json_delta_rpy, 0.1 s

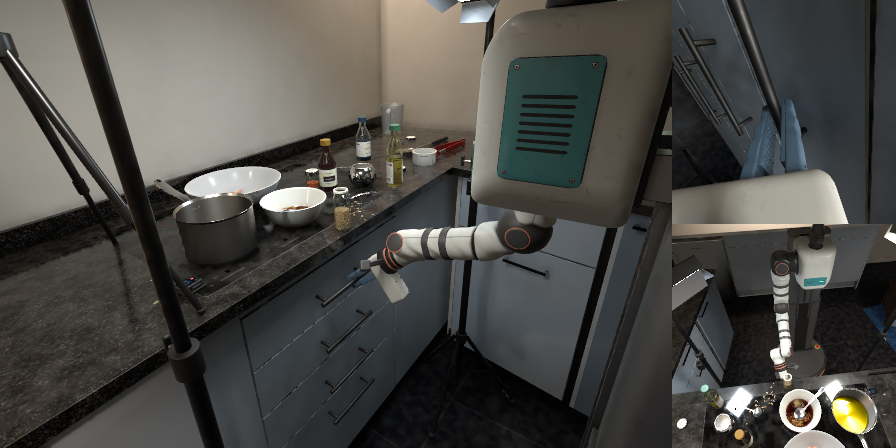R 501 -188 39, 78 19 -60, 61 0 79, 11. Camera -32 482 598, 59 -68 -42, -77 -63 -7

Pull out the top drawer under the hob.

{"arm": {"position": {"x": -4.5, "y": 0.0, "z": -0.5}, "rotation": {"roll": -0.2, "pitch": 0.4, "yaw": 0.0}, "grip": 0.00}}
